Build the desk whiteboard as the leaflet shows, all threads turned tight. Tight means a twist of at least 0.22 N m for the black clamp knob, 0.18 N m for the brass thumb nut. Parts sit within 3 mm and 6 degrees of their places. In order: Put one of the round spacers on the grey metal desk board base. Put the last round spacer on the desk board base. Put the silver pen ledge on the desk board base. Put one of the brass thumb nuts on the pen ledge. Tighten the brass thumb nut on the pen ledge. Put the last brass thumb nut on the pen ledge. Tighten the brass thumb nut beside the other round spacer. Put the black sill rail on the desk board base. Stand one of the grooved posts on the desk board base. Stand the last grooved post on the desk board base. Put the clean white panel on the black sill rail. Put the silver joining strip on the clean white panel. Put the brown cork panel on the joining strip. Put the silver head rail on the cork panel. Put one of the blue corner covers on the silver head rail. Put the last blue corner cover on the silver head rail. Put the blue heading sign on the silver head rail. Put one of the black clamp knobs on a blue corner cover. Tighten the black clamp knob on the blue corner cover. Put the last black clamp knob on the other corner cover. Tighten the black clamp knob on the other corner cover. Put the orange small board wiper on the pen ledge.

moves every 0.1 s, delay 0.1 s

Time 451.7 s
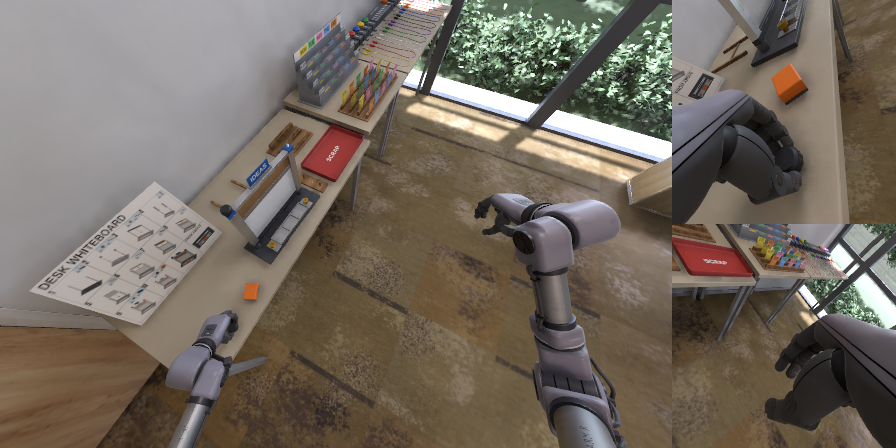C563 R601636318500600500499500600033t515523624i523570625m505571625r489540566l473537559e611632226 L410718256500600500504500400026t515473624i522432625m505433625r489460563l473462557e417638158 E500563

L500493500t502481494i499511497m500510496r500500497l500500498
L500487500t502482495m500510497r500500497l500500498
L500483500r500499497l500500498
L499484500t502481495r500499497l500499498
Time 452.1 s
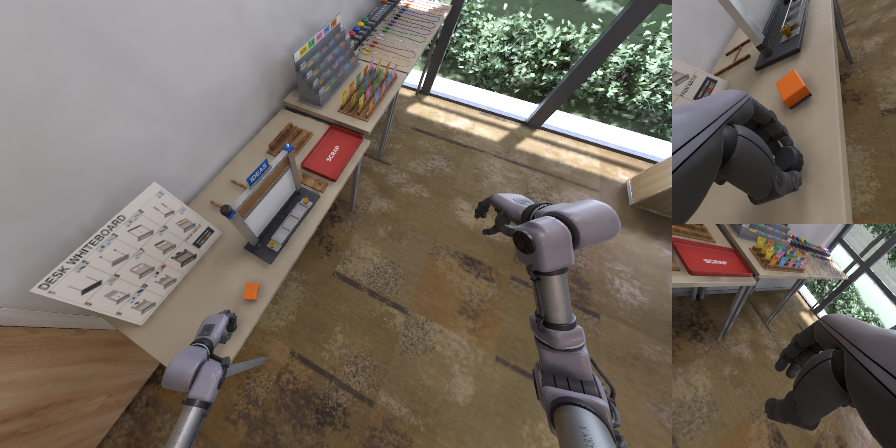C563 R601636318500600500499500600033t515523624i523570625m505571625r489540566l473537559e611632226 L410714256500600500504500400026t515474624i522432625m505433625r489460560l473463554e415636157 E500563

L500487500
L500493500
Lm500509497r500499499l500499498
hold
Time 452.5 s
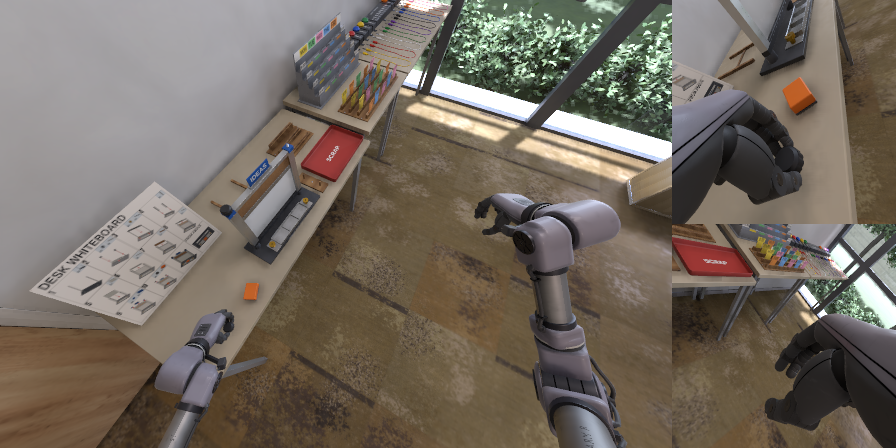C563 R601636318500600500499500600033t515523624i523570625m505571625r489540566l473537559e611632226 L410709256500600500504500400026t515474624i522432625m505433625r488458557l473461552e412634156 E500563

hold
L500493500500499500500
L500483501500497500500
L498469505500494500500
L497459511500491500500
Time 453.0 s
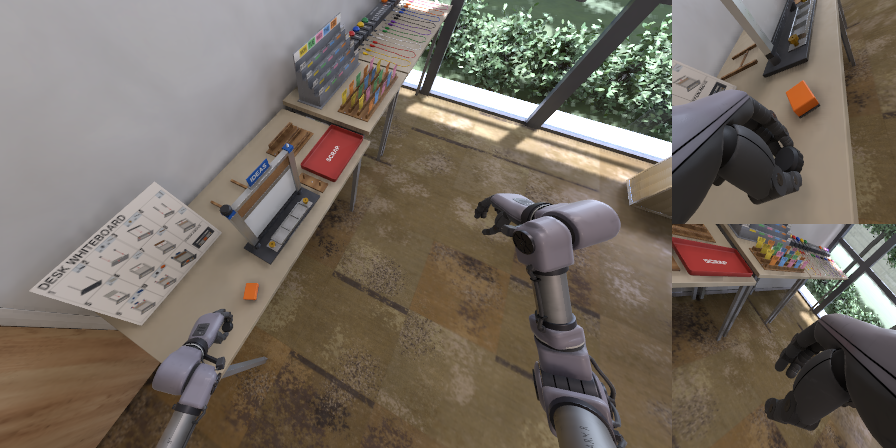C563 R601636318500600500499500600033t515523624i523570625m505571625r489540566l473537559e611632226 L410706257500600500506500400026t515474624i522432625m505433625r488458556l472461551e410632155 E500563

L495456519500488500500t503479494m500510496r500499499l500499500
L494457527500487500500t503476493i499512497m500511496
L493460531499487500500t504473491i499514496m500513495
L492461532499487501500t503472490
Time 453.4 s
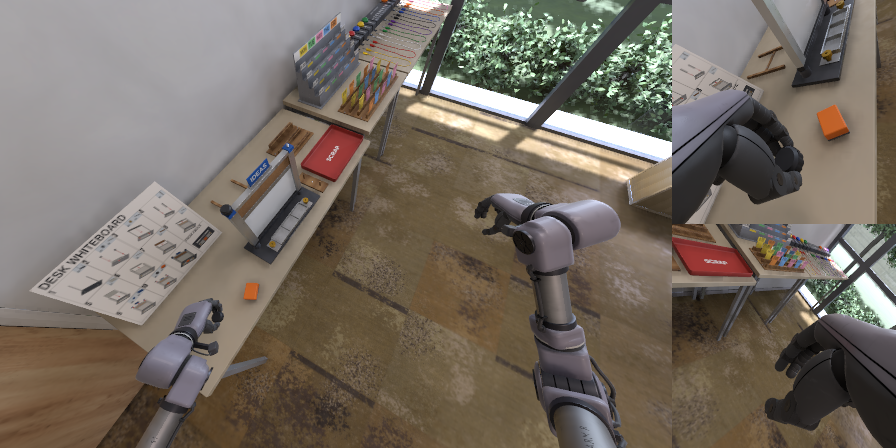C563 R601636318500600500499500600033t515523624i523570625m505571625r489540566l473537559e611632226 L408687264500600501522500403026t515474624i522432625m505433625r488457556l472460551e402630160 E500563

L492461533500487501500t503475492i499513496m500512495
L493460534500487500500t502478493i499512497m500510496
L495462535500487500500t502480494i499511497
L496463536500486501500t502478493i499512497
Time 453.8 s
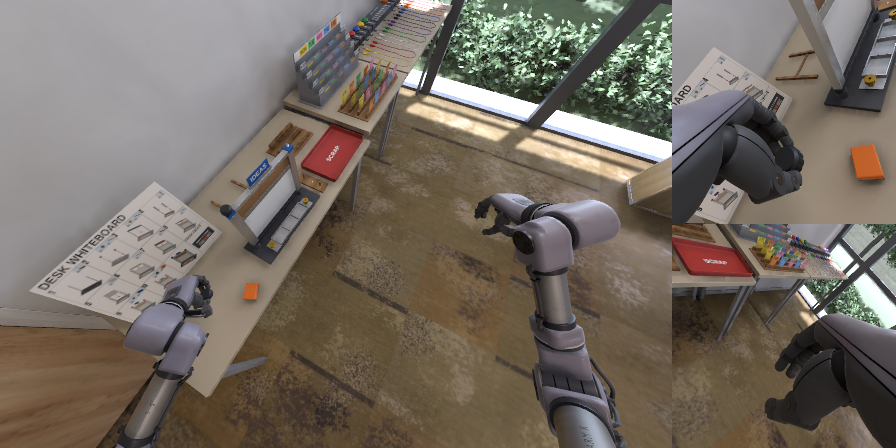C563 R601636318500600500499500600033t515523624i523570625m505571625r489540566l473537559e611632226 L404670279500600500541500409026t515474624i522432625m505433625r488457556l472460551e400638177 E500563

L500465537500485501500t503475492i499513497m500512496
L502466538500485501500t503472491i499515496m500513495
L505468540499485500500
L508470542499485500500
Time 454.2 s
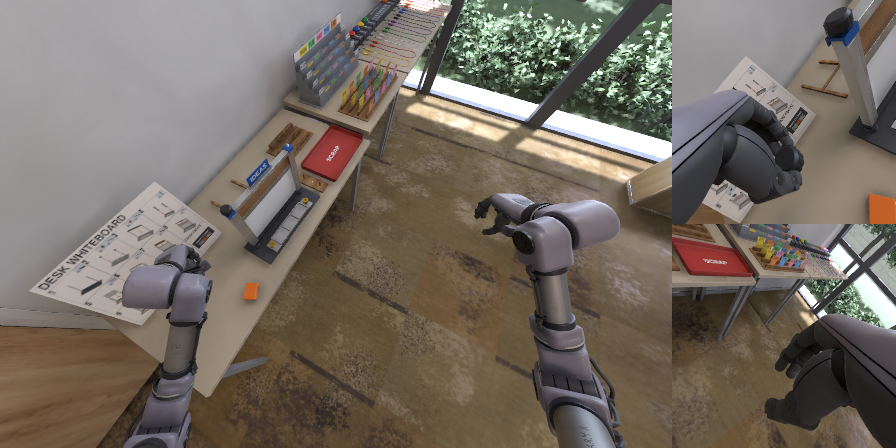C563 R601636318500600500500500600033t515523624i523570625m505571625r489540566l473537559e611632226 L404654295500600501561501421026t515473624i522432625m505433625r488457556l472460551e416650207 E500563

L512473542500484501500
L515475542500484501500
L517477543499485501500
L519478543499485501500
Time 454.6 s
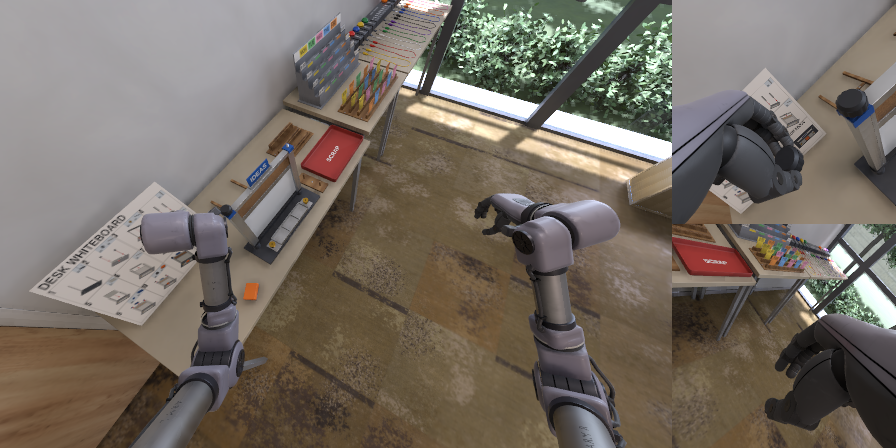C563 R601636318500600500500500600033t515523624i523570625m505571625r489540566l473537559e611632226 L408641313501600501578500438026t515473624i522432625m505433625r488457556l472460551e438647239 E500563

L520480543500484501500
L520481542501484500500
L520481542501485500500
L519482540500486500500
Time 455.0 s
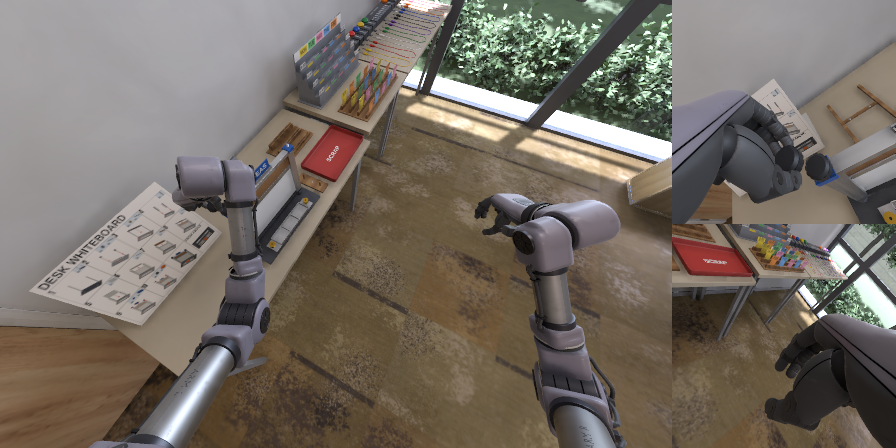C563 R601636318500600500499500600033t515523624i523570625m505571625r489540566l473537559e611632226 L417632332500600500591500458026t515473624i522432625m505433625r488457556l472460551e451634260 E500563

L514487529500490500500
L509492518501494500500
L504497507501497500500
L501500502500499500500t502476492i499513496m500512495
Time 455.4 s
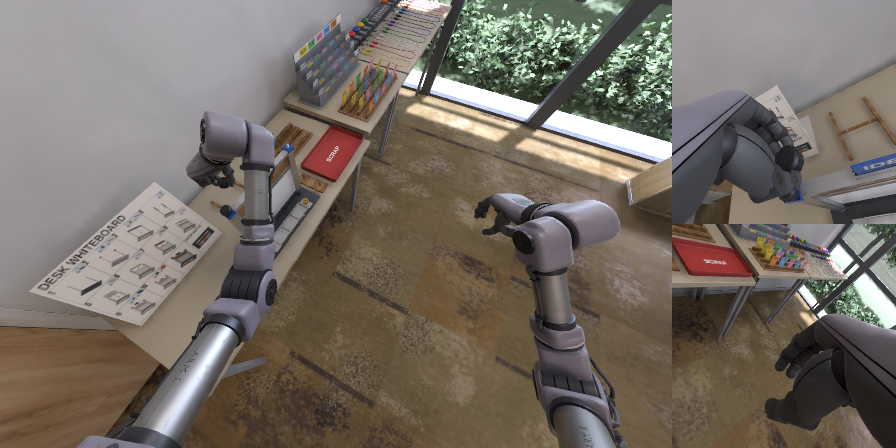C563 R601636318500600500499500600033t515523624i523570625m505571625r489540566l473537559e611632226 L423626346500600500596500474026t515473624i522432625m505433625r488457556l472460551e456621271 E500563

Lt502481494i499511497m500509496
hold
hold
Lm500509497
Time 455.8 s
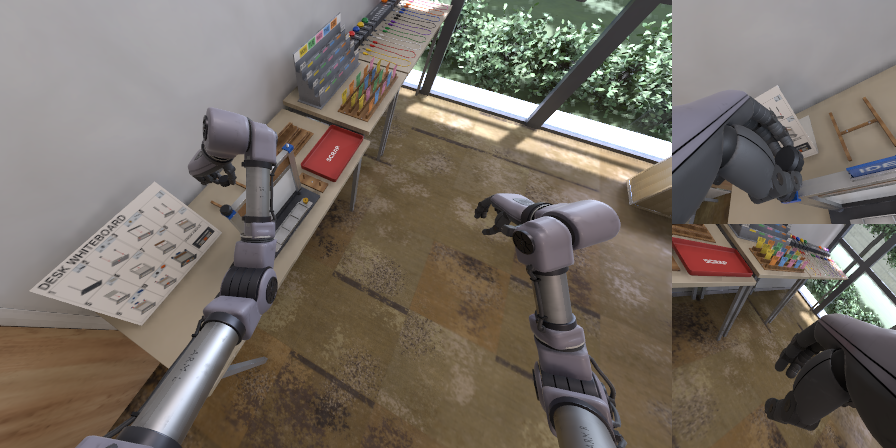C563 R601636318500600500499500600033t515523624i523570625m505571625r489540566l473537559e611632226 L423626346500600500597500474026t515474624i522432625m505433625r488457556l472460551e457620271 E500563

B503498500
B512493500
B525486500
B537479500
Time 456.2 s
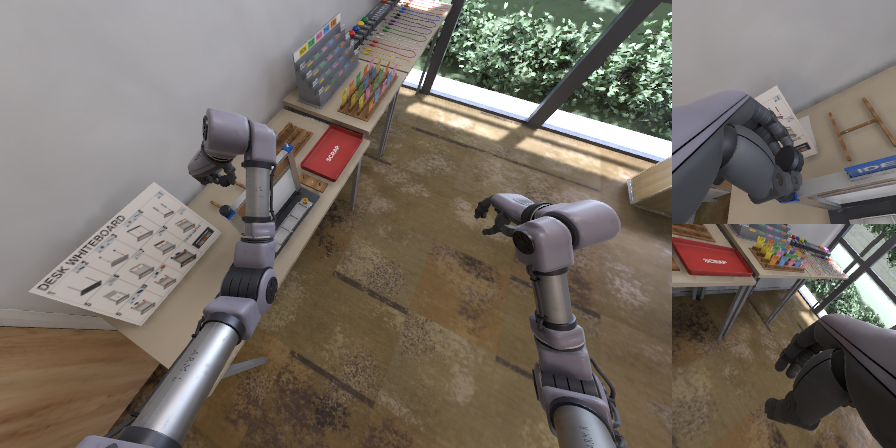C563 R600636318500600500499500600033t515523624i523570625m505571625r489540566l473537559e611632227 L423626346500600500597500474026t515474624i522432625m505433625r488457556l472460551e457620272 E500563

B545474499
B549471499
B548471500
B546473500
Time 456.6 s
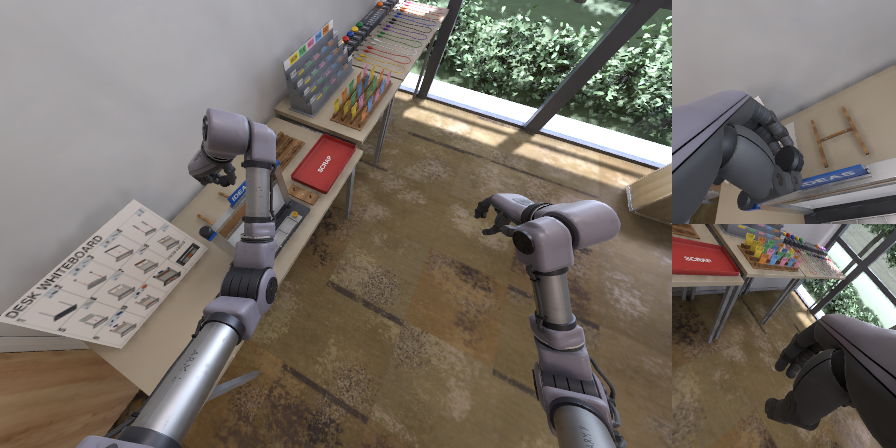C563 R601636318500600500499500600033t515523624i523570625m505571625r489540566l473537559e611632226 L423626346500600500597500474026t515474624i522432625m505433625r488457556l472460551e456620271 E500563

B537479499
B527485499
B514492500
hold
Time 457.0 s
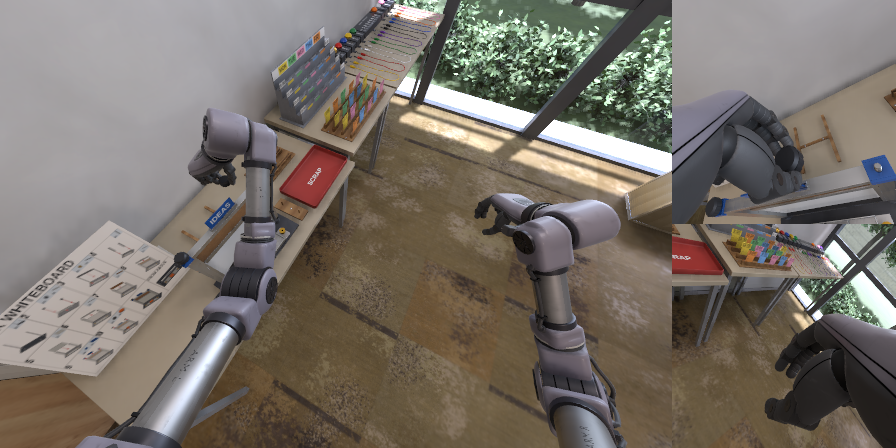C563 R601636319500600500499500600033t515523624i523570625m505571625r489540566l473537559e611632226 L423626346500600500597500474026t515474624i522432625m505433625r488457556l472460551e456620271 E500563

hold
L499500499
hold
hold
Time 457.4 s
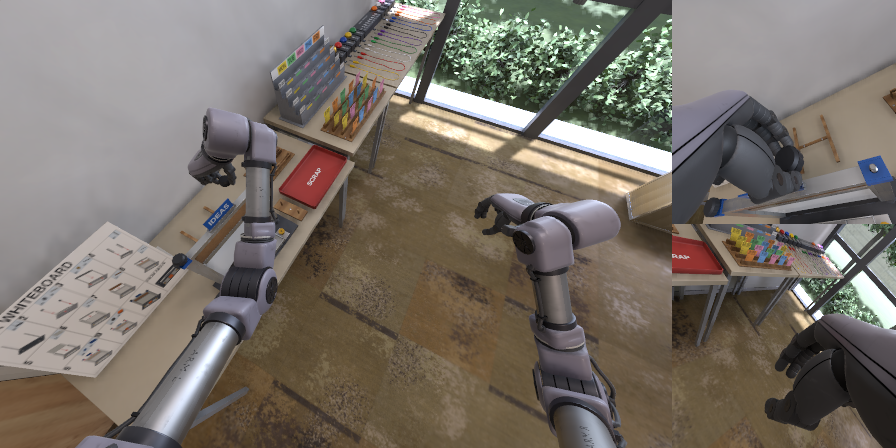C563 R600636318500600500499500600033t515523624i523570625m505571625r489540566l473537559e611632226 L423626346500600500597500474026t515474624i522432625m505433625r488457556l472460551e457620271 E500563

hold
hold
L504503505
L508507512
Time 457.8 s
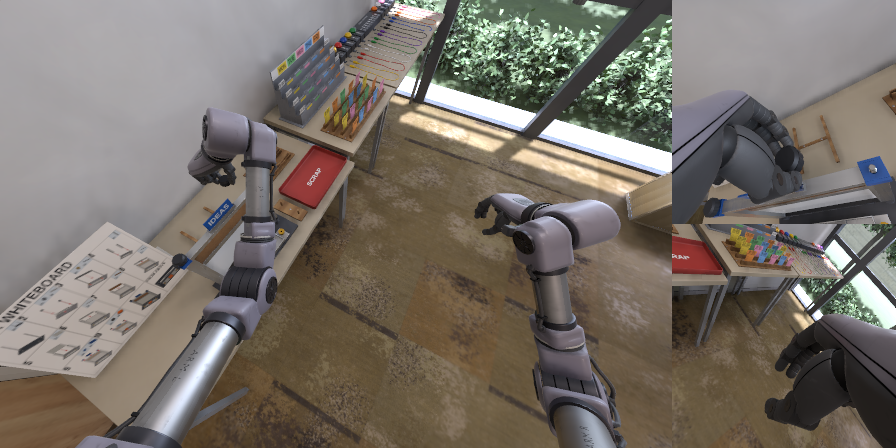C563 R601636318500600500499500600033t515523624i523570625m505571625r489540566l473537559e611632226 L423626346500600500597500474026t515474624i522432625m505433625r488457556l472460551e456620271 E500563

L515513521
L520518527
L522519528500500500500t502480494
L520519525499500500500t502477493i499513496m500511496
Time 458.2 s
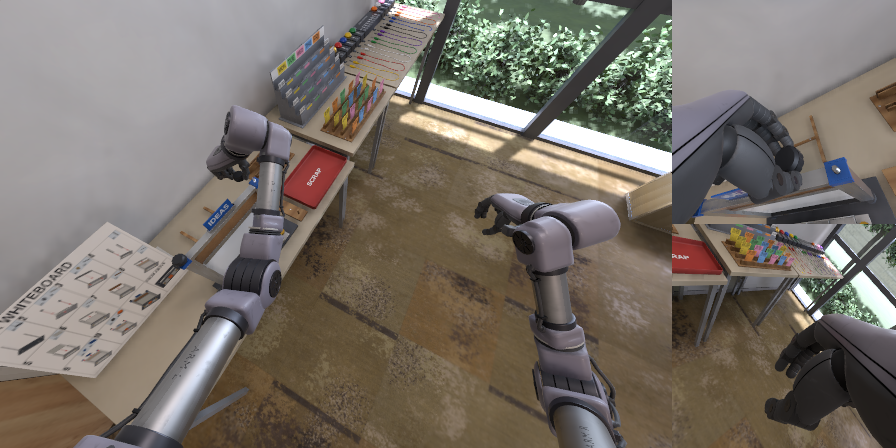C563 R601636318500600500499500600033t515523624i523570625m505571625r489540566l473537559e611632226 L430632356500600499597500474026t515474624i522432625m505433625r488457556l472460551e459616274 E500563

L512517516t503474491i499514495m500512495
L506514508t503473491i499515496m500513495
L502508502t503476492i499513496m500511496
L501503500t502481494i499510497m500509497
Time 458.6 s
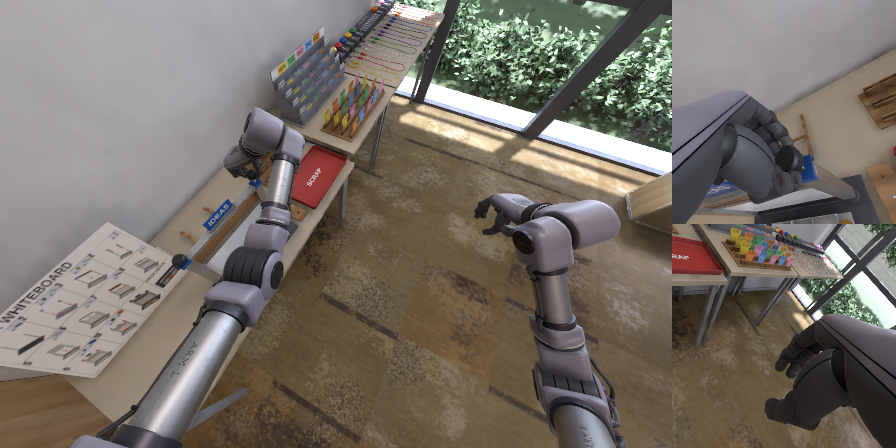C563 R601636318500600500499500600033t515523624i523570625m505571625r489540566l473537559e611632226 L435639362500600498597500475026t515474624i522432625m505433625r488457556l472460551e461610277 E500563

Lt502481495
hold
hold
hold
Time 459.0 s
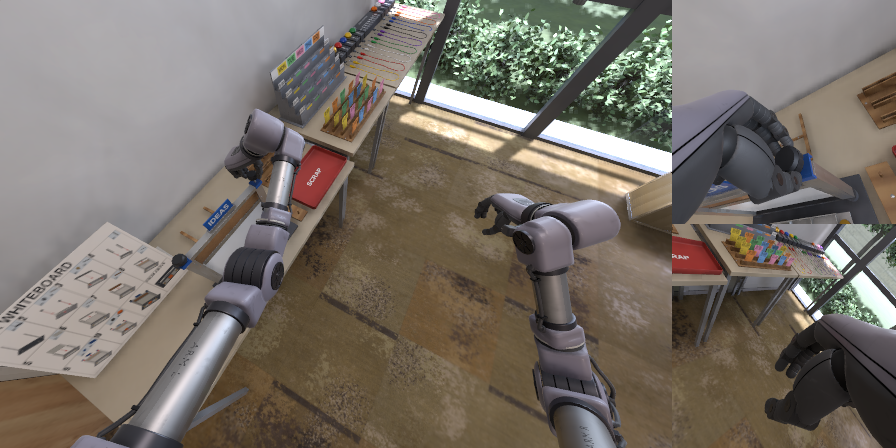C563 R601636318500600500499500600033t515523624i523570625m505571625r489540566l473537559e611632226 L435639362500600499597500474026t515474624i522432625m505433625r488457556l472460551e461610277 E500563

hold
L499500499
hold
hold
hold
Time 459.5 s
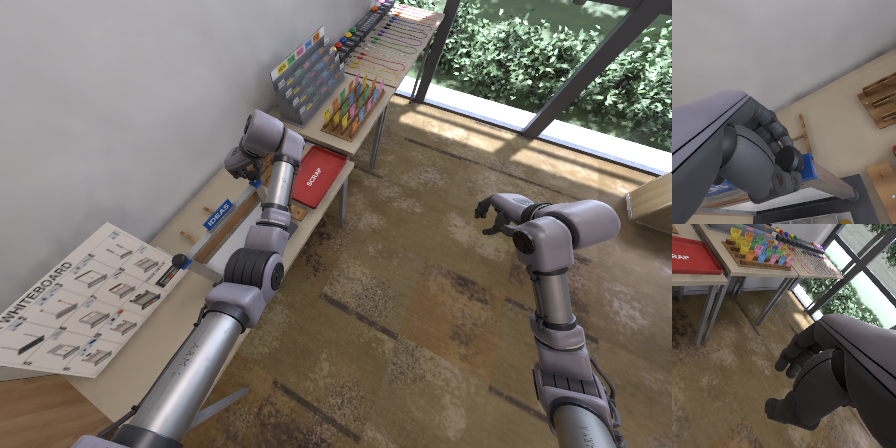C563 R601636318500600500499500600033t515523624i523570625m505571625r489540566l473537559e611632226 L435639362500600499597500474026t515474624i522432625m505433625r488457556l472460551e461611277 E500563

L500501501500500501500
L500503501
L500505500
L500506500
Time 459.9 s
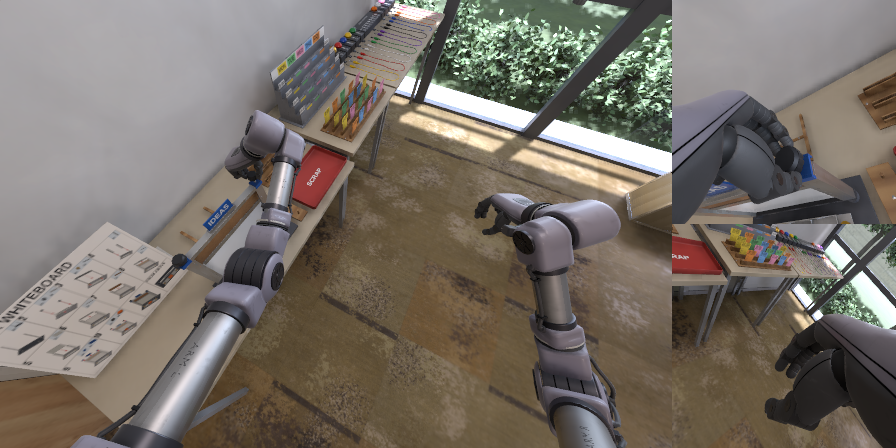C563 R601636318500600500499500600033t515523624i523570625m505571625r489540566l473537559e611632226 L435640362499600499597500474026t515474624i522432625m505433625r488457556l472460551e461610277 E500563

L499505500
L499504500
hold
hold
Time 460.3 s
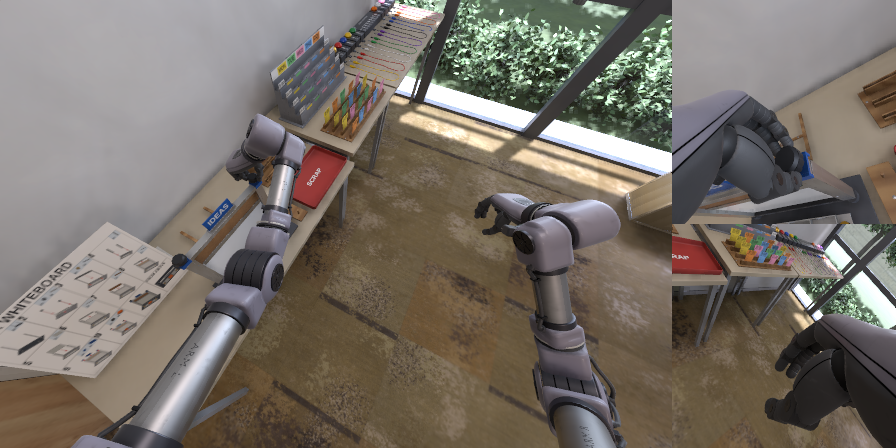C563 R601636318500600500499500600033t515523624i523570625m505571625r489540566l473537559e611632226 L435642362499600499597500474026t515474624i522432625m505433625r488457556l472460551e461611276 E500563

hold
hold
hold
hold
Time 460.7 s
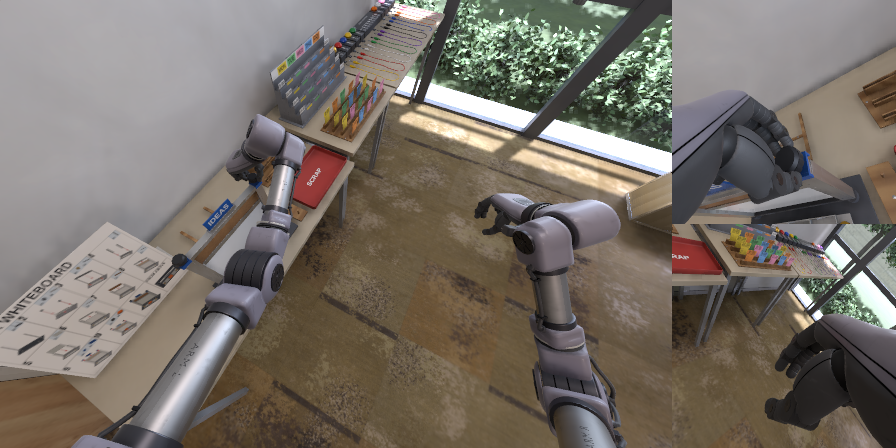C563 R601636318500600500499500600033t515523624i523570625m505571625r489540566l473537559e611632226 L435642362499600499597500474026t515474624i522432625m505433625r488457556l472460551e461611276 E500563

L500502501
L500503501t502483495i499509498m500507497
L500502500501500500500t502486496i500507498m500506498
L500500500502504499500t502487497i500506499m500505499
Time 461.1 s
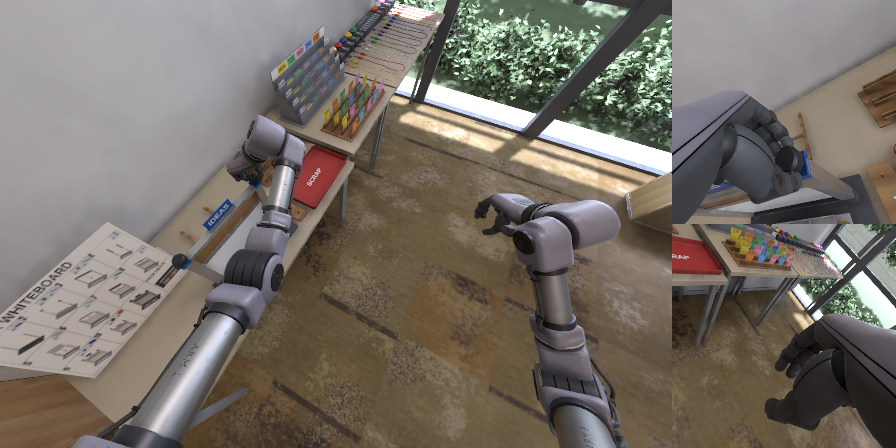C563 R601636318500600500499500600033t515523624i523570625m505571625r489540566l473537559e611632226 L435643362499600499597501474027t515474624i522432625m505433625r488457556l472460551e461611276 E500563

L500500500501523499500
L500500500500543499500t502485497i499507499m500506498
L500501500500551500500
L500501500500554500500t501487497
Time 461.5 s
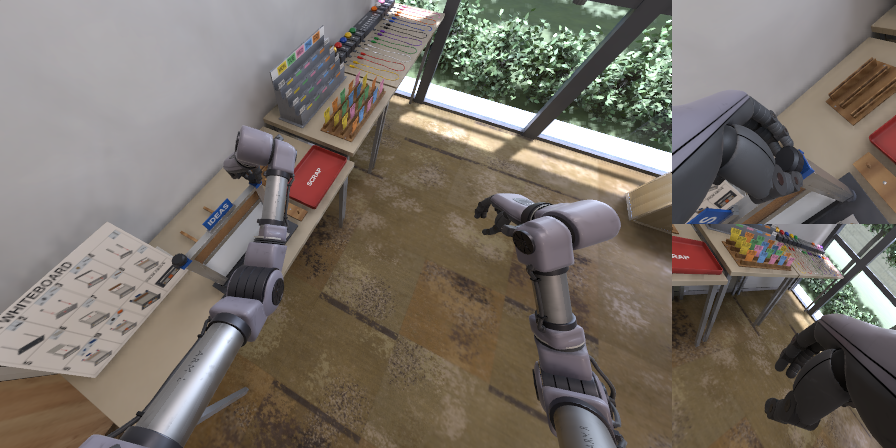C563 R601636318500600500499500600033t515523624i523570625m505571625r489540566l473537559e611632226 L435643362500600500570500428027t516475625i522432625m505433625r488457556l472460551e459623269 E500563

L500500500500554500500t501488497i500506498m500504498
L500501500500554500500t501490498i500505499m500503499
L500501500500554500500t501491498
L500500500500554500500t501490498
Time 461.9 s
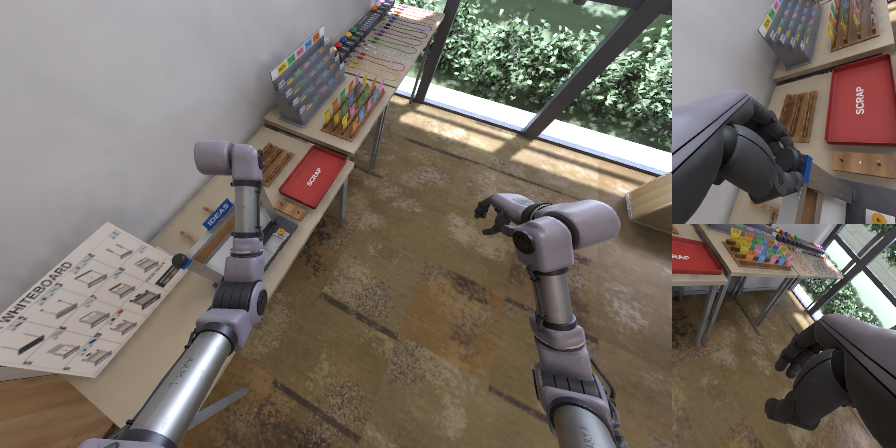C563 R601636318500600500499500600033t515523624i523570625m505571625r489540566l473537559e611632226 L435643362499600500505500400027t516475625i522432625m505433625r488457556l472460551e450628266 E500563

L500500500500554499500
L500501500499553499500t500490498
L500500500499553499500
L500500500499550499500t500492498i500504499m500502499
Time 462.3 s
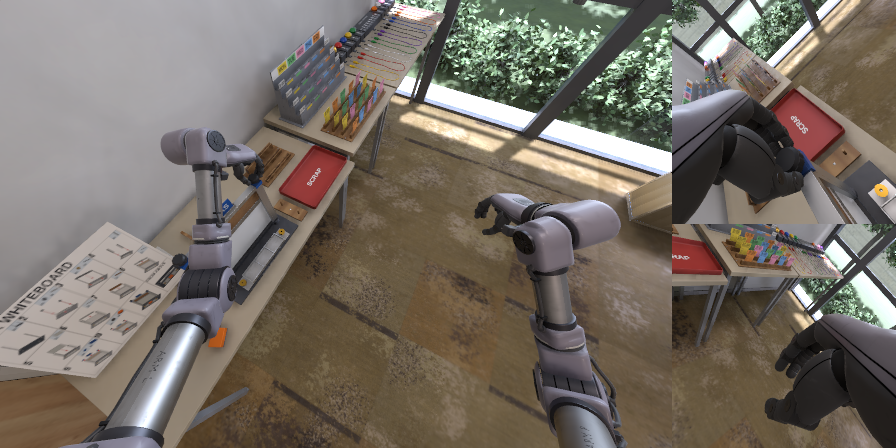C563 R600636318500600500499500600033t515523624i523570625m505571625r489540566l473537559e611632226 L435643362499600500431499428028t516475625i522432625m505433625r488457556l472460551e435621271 E500563

L500500499500532499500t500497500i500501500m500501500
L500500499500506499500t500501500i500499500m500499500
L500500500499479500500
L500501500499459501500i500499500m500499500
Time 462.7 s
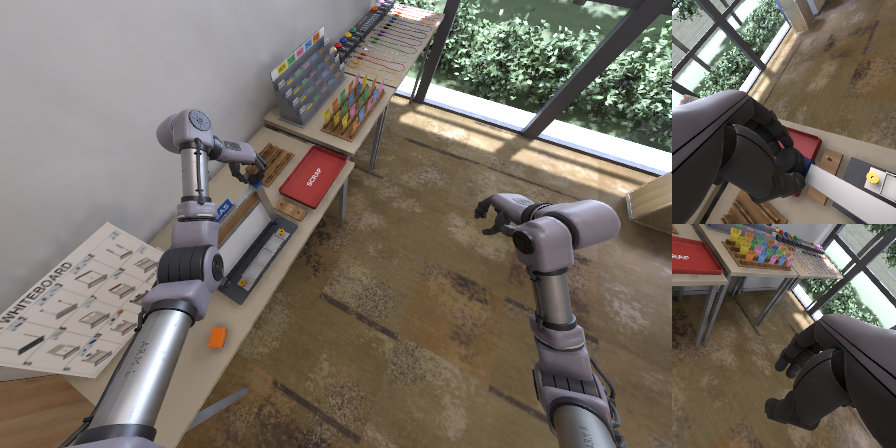C563 R601636318500600500499500600033t515523624i523570625m505571625r489540566l473537559e611632226 L435643362500600500412500453030t516477625i522431626m505432625r488457556l472460551e431609278 E500563

L501501499500450500500t500501500i500499500m500499500
L501501499500447500500t500503500i500497500m500497500
L500500500500445500500t500504500i500495500m500495500r500501503l500501502
L500500501500445500500i500496500r500501505l501502505
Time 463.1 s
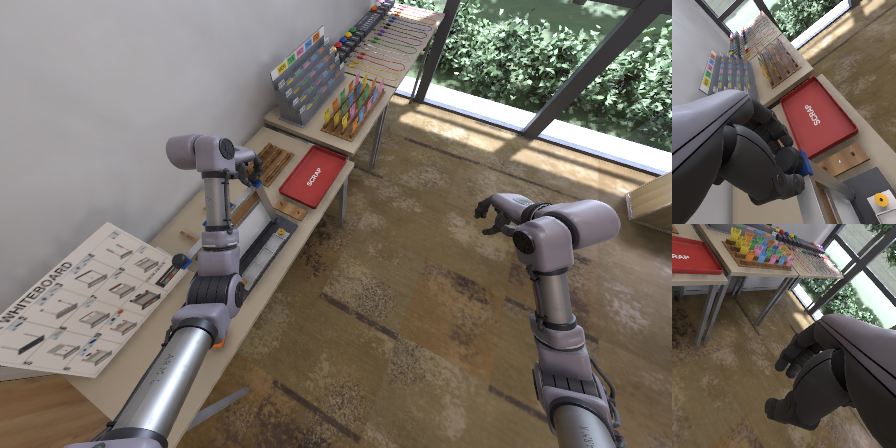C563 R601636318500600500499500600033t515523624i523570625m505571625r489540566l473537559e611632226 L435643362500600499468500405034t516479625i523429625m505430625r488457556l472460551e438625268 E500563

L500501501500445501500r500501505l501502506
L500500501500447502500t499496500i500502500m500502500r500502508l500501506
L501500500500446501500t499493500i499505500m500505500
L501500500499447501500i499505500l500500502
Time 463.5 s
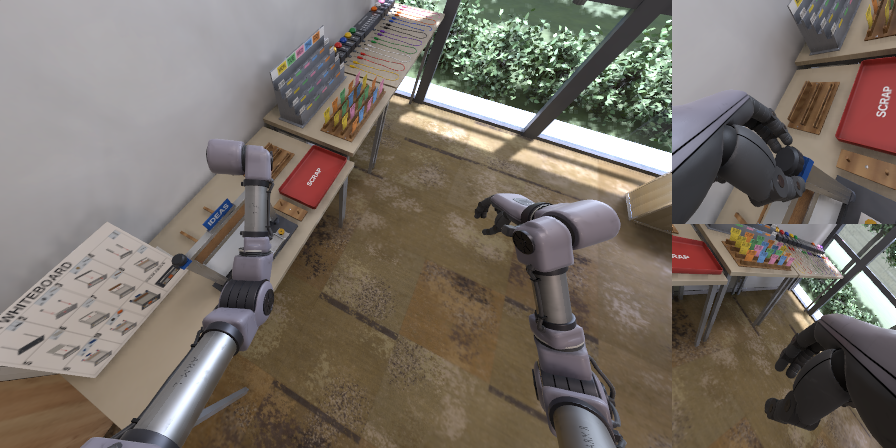C563 R601636318500600500499500600033t515523624i523570625m505571625r489540566l473537559e611632226 L435643362501600500548500412036t515479625i523427626m505428625r489460564l473462558e454627266 E500563

L500500501499447501500t500498500i500501500m500501500
L500499501500449502500t501492498i500503499m500503499r500500499
L500499500500467502500t502484496i499507498m500506498r500500497l500500497
L500499500499490501500t502480494i499509498m500508497
